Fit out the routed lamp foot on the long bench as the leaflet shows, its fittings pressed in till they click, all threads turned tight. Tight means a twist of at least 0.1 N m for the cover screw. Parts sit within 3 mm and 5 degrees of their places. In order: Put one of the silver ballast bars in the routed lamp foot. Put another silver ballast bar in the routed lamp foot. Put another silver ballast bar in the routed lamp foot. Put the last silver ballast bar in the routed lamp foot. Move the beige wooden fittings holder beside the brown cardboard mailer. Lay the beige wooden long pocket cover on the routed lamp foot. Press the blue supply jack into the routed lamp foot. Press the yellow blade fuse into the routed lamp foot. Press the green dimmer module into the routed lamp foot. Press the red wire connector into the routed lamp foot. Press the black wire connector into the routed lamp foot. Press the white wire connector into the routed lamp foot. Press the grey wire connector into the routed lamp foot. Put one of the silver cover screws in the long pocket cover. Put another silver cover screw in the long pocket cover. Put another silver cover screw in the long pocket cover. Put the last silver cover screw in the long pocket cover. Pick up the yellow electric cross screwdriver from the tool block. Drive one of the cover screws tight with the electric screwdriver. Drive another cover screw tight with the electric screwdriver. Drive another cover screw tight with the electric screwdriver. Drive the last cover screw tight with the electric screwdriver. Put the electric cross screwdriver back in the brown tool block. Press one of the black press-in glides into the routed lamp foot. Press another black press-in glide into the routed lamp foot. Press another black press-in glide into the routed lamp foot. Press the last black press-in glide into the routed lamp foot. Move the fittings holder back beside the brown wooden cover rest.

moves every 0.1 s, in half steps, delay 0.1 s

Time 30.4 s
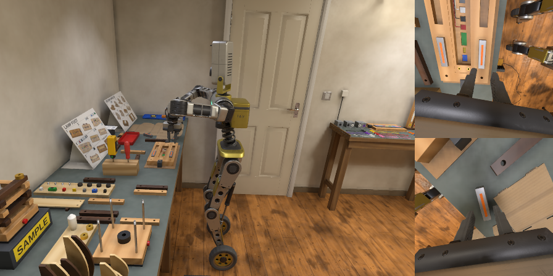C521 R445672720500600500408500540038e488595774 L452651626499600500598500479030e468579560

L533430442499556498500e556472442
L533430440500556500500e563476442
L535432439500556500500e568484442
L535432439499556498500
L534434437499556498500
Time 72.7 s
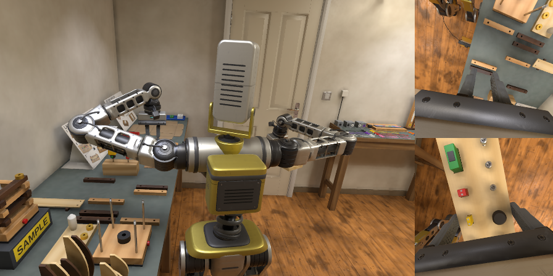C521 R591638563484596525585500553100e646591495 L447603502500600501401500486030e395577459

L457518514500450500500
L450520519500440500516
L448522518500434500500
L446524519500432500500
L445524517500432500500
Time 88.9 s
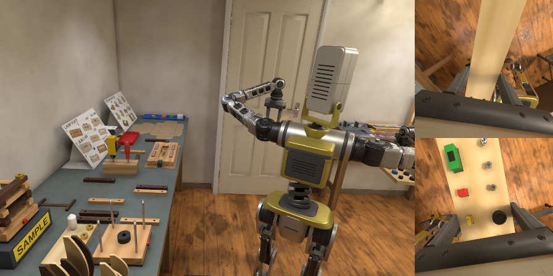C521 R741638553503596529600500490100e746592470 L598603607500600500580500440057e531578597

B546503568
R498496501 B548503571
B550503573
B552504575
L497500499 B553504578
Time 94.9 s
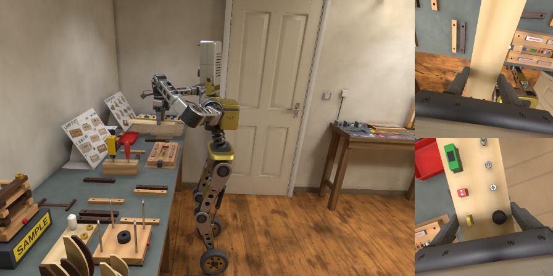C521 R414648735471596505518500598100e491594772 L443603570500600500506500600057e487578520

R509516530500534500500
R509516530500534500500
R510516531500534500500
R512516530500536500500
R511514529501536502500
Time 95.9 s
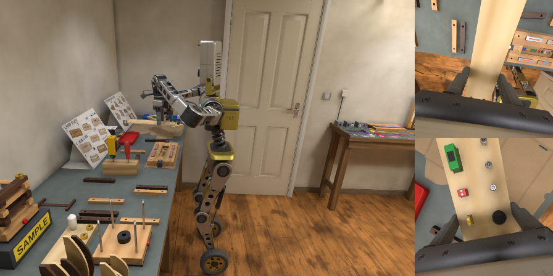C521 R420658752481596522575500566100e494594772 L443603570500600499506501600057e486578520

R510516527500536500500
R511518526500534500500
R511520526500534500500
R510520524501534502500
R508520525501536502500
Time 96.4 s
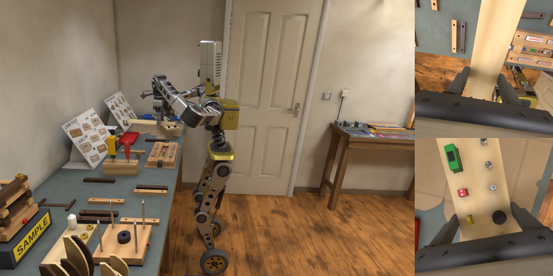C521 R422664759489596527592500540100e493595772 L443603570500600499506501600057e486578520

R509522523500536500500
R510524520500534500500
R509524518502532499500
R507520512502528499500
R503514505500520500500
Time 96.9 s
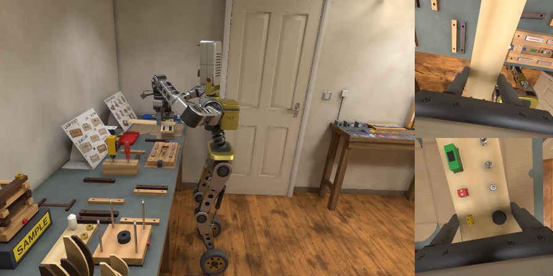C521 R424671764498596529600499509100e490596772 L443603570500600499506501600057e486578520

R501506502500510500500
hold
hold
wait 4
R502496499
hold
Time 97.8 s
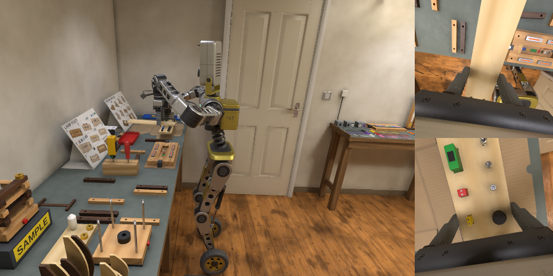C521 R424672765500596529600499502100e489596771 L443603570500600499506501600057e486578520

hold
R500496500
R500508500
R500526500
R500538500
R500536500
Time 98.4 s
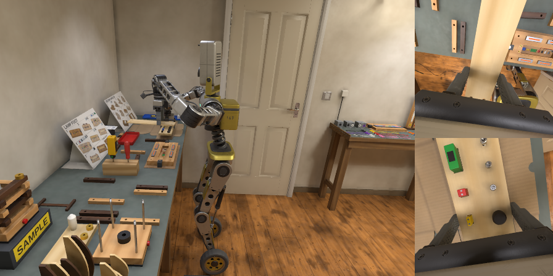C521 R424678765500596529600499502100e487597771 L443603570500600499506501600057e487578520

R500528500
R501518497
R501512497
R500508500e493498500
R501506502e492498498
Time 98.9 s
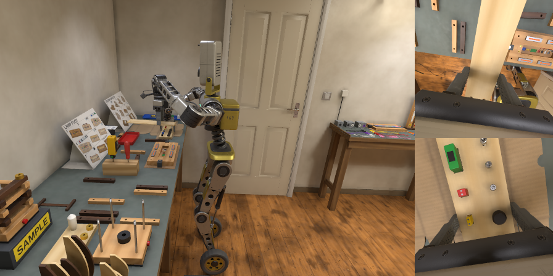C521 R424683765500596529600499502100e486599770 L443603570500600499506501600057e486578520

Re494498499
hold
hold
hold
R500498500500500500500
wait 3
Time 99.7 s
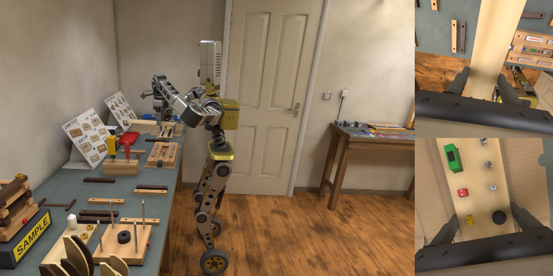C521 R424683765499596530600500502100e485598770 L443603570500600500506500600057e487578520

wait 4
R500500500500500500510
hold
hold
hold
R502496499
R502478499
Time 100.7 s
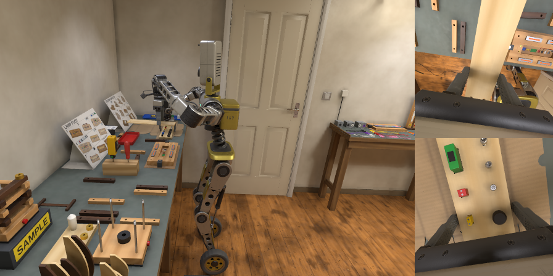C521 R424683765499596530600500502110e485598770 L443603570500600500506500600057e487577520

R501454502
R501424502
R498408492497502499474
R491420463487502498500
R484446432477500497460
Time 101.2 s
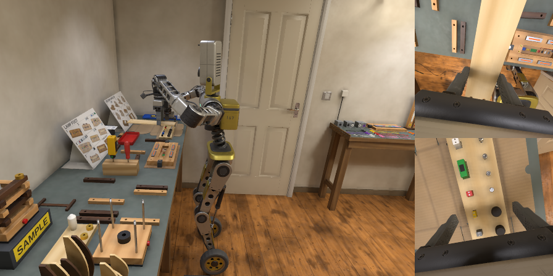C521 R424666763500596528600500501086e490595772 L443603570500600500506500600057e487577520

R477478409471498499473
R475504402472500501470
R481530415474500500500
R486544438477500500500
R493542469
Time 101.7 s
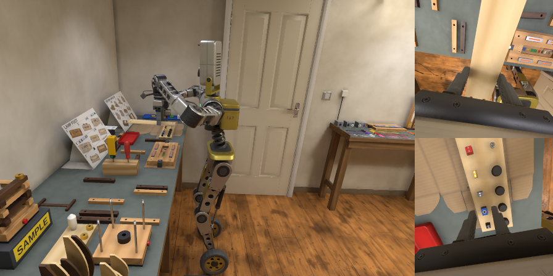C521 R419665741500600504600500502031e482596769 L443603569500600500506500600057e487577520

R499530491496500500500
R502516499
hold
hold
R501502502
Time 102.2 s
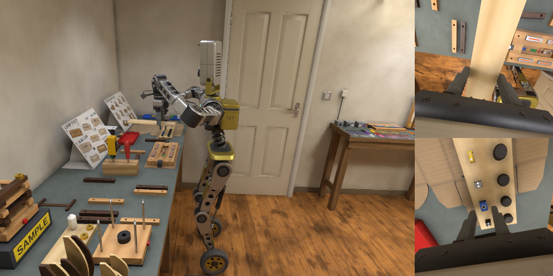C521 R419671738500600500600500502031e481597769 L443603570500600500506500600057e487577520

R501514502
R500528500
R500536500
R500534500
R500524500
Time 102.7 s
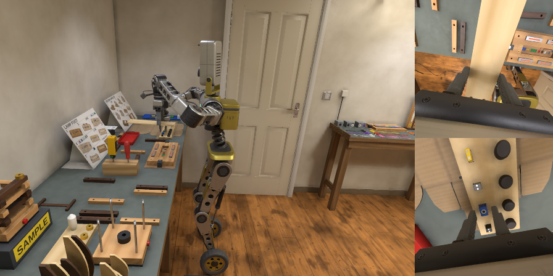C521 R419678738500600500600500502031e480599769 L443603570500600500506500600057e487577520

R499512498500500500476
R500504500
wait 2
R500498500
R500478500
R500454500
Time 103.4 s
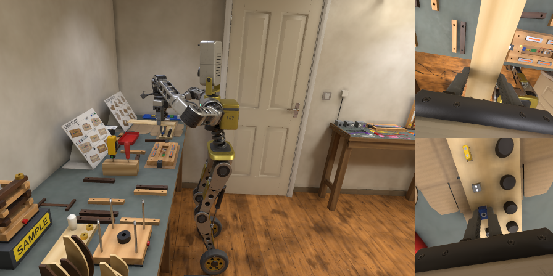C521 R419679738500600500600500502015e479599768 L443603569500600500506500600057e487577520

R500440500
R500438496500494500500
R504444472500472500500
R507452446500448500500e487488498
R510468428500436500500e474490492
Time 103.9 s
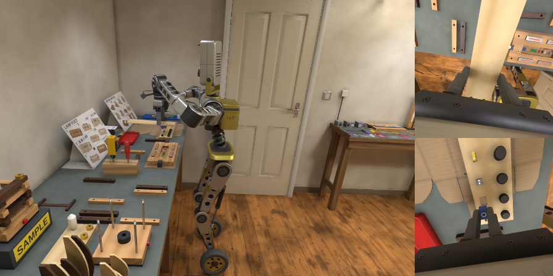C521 R419664734500600500599500516015e481596769 L443603570500600499506501600057e487577520

R512484420500436500500
R513494414500436500500
R512496416500434500500
R512498416499434498500
R512498416499436498500
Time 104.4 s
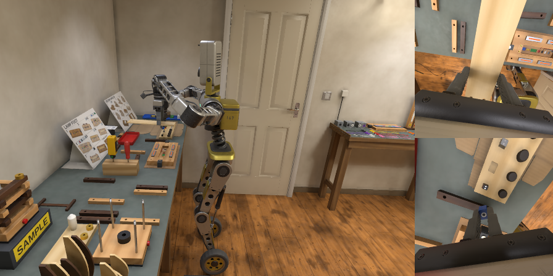C521 R422660713500600500571500570015e470596764 L443603570500600499506501600057e486578520

R513500414500436500500
R513500414500436500500
R512500416498436501500e443500457
R512498416498436501500e443496453
R512498416500436500500
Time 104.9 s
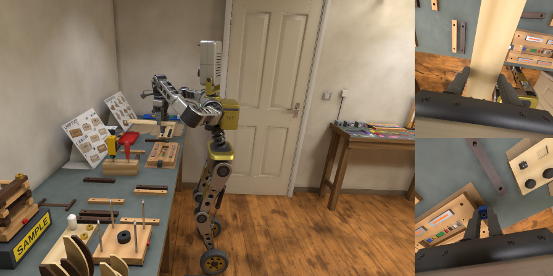C521 R426660689500600500519500598015e454597753 L443603570500600499506501600057e487577520

R512498416500436500500
R512498416500436500500
R513500417499436498500
R512500416499436498500
R512500416498436501500
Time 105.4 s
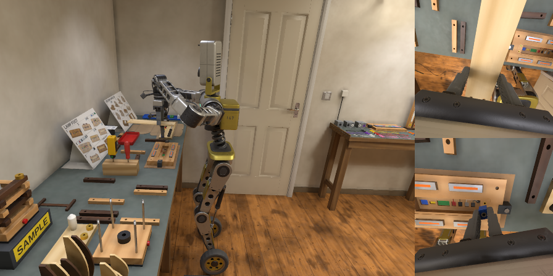C521 R429659667500600501459500591015e440598735 L443603570500600499506501600057e486578520

R512498416498434501500
R512498416500434500500e467496419
R512500416500436500500e472496416
R513504417498436501500e479498419
R513508417497436499500
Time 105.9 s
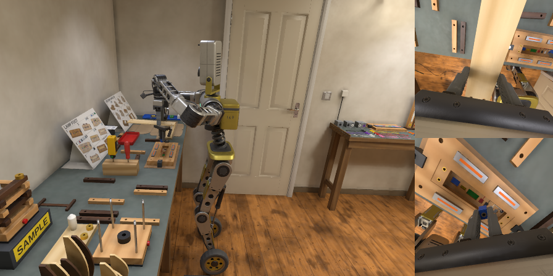C521 R433659644500600501414500551015e432598713 L443603569500600499506501600057e487577520

R511512418500436500500
R511522430500440500500
R508536448498448501500
R504554472498470501500
R501562490500490500500
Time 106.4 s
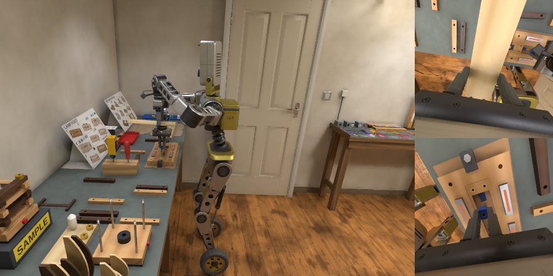C521 R435666626500600500400500500015e430602696 L443603569500600500506500600057e486578520

R500554500
R501538502
R501520502
hold
hold
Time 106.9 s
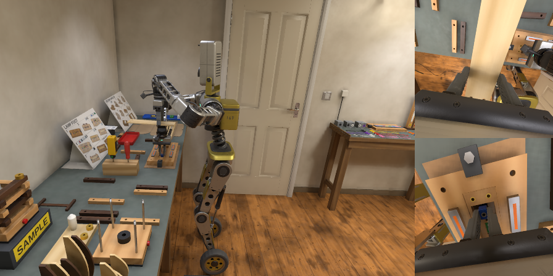C521 R436677625500600500400500499015e431607696 L443603570500600500506500600057e486578520

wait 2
R498508501
R498516501
R501518502
R500516500
R500516500
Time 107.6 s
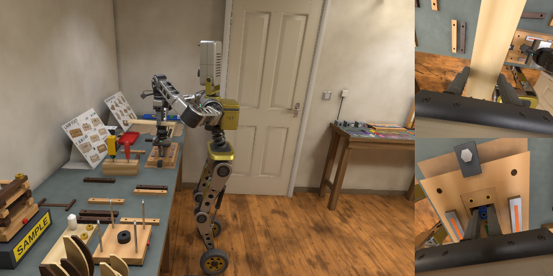C521 R435679626500600501400500499015e431608696 L443603569500600500506500600057e486578520

R500516500
R500520500
R501526502
hold
hold
R501514502
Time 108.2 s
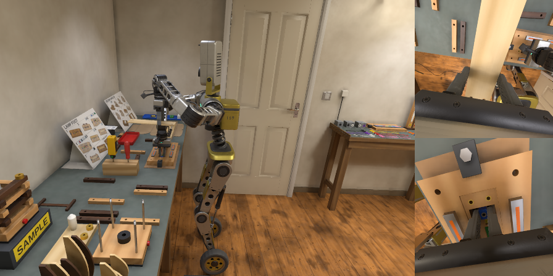C521 R435680626500600500400500499015e432609695 L443603570500600499506501600057e487578520

R501502502500500500510
R501500502500500500508
hold
R500498500
R499494498
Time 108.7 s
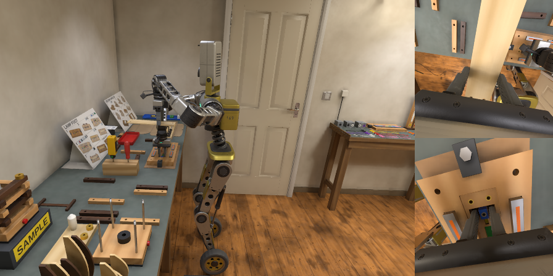C521 R435680626500600500400500499023e432609696 L443603570500600500506500600057e486578520

R499476498
R500456500
R500448500
R500450507500504500500
R496452535500528500500
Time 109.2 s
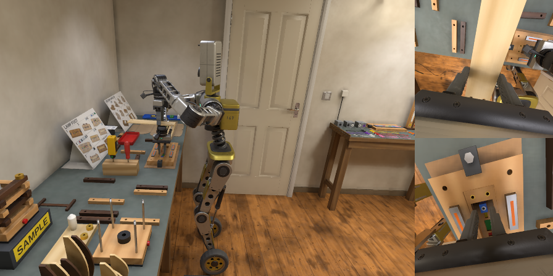C521 R435672626500600500400500499023e431605697 L443603570500600500506500600057e486578520

R492456571500552500503
R489470593500564500500
R487486602499568498500
R487496604499568498500
R488502606502566499500
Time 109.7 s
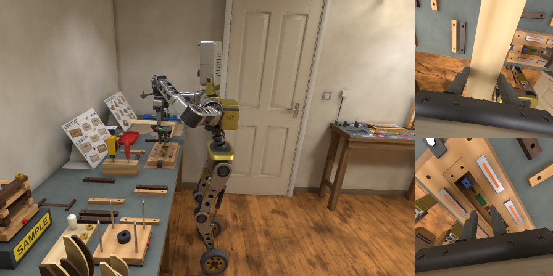C521 R432663647500600499413500548026e434600722 L443603569500600500506500600057e487578520

R489502605502566499500e541490594
R488502603502566499500
R487502604500566500500
R488502606500566500500
R487502604502566499500
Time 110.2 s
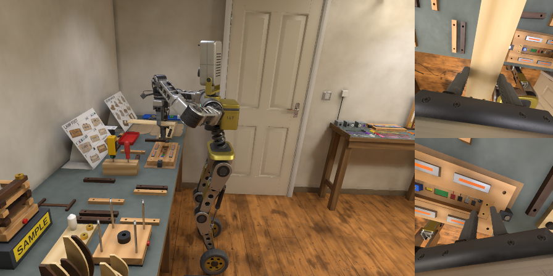C521 R429663673500600499452501588026e445599743 L443603569500600500506500600057e487578520

R487502604502566499500
R487502604502566499500
R488502606501566502500
R488502606501566502500
R487502604502566499500
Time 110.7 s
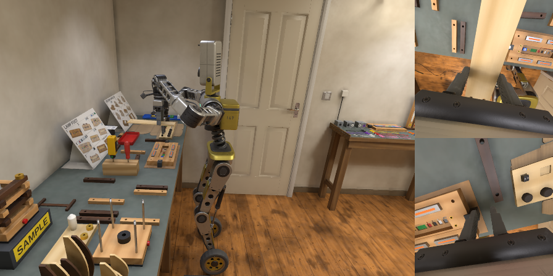C521 R426664704499600500519500598026e469598764 L443603570500600500506500600057e487578520

R487502604502566499500
R487502604500566500500
R488502603500566500500
R488502603500566500500
R487502604500566500500
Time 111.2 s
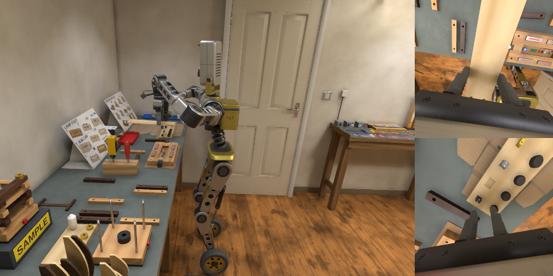C521 R422664732500600500573500569026e484596770 L443603570500600500506500600057e487578520

R487504604502566499500
R488512603502566499500
R490518598501564502500
R492526575501552502500
R493530546500538500500
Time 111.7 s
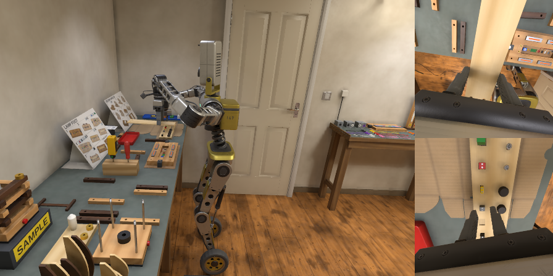C521 R419667760500600500599500514026e488596771 L443603570500600500506500600057e487578520

R495522519502520499500
hold
hold
hold
R500514500
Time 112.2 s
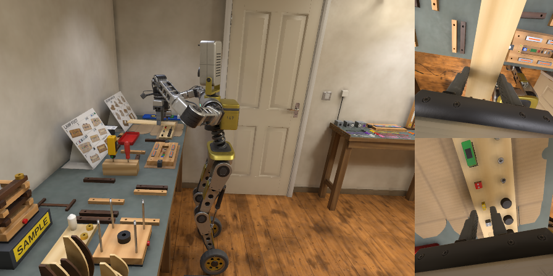C521 R418671763500600500600500502026e487596771 L443603569500600500506500600057e487578520

R500530500
R502538499
R500534500
R500524500
R499512498498500501474
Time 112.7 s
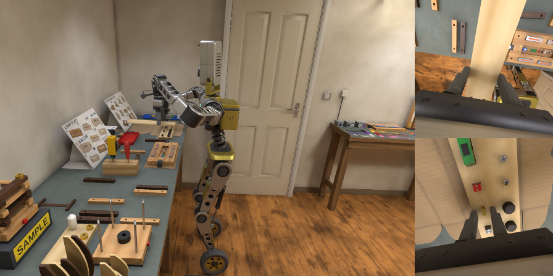C521 R418678763500600500600500502026e485598770 L443603570500600500506500600057e487578520

hold
hold
R501500502
R501496502
R500478500
R500454500
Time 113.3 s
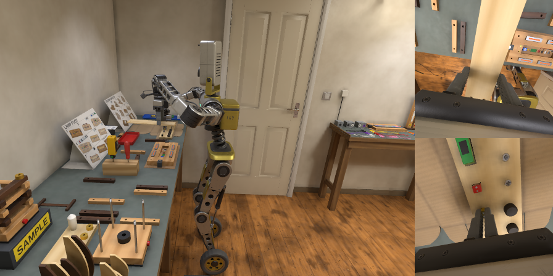C521 R418679763500600500600500502006e486598770 L443603570500600500506500600057e487578520

R500440500
R501438494500496500500
R505444466500474500500
R508452436500448500500
R509468415502436499500
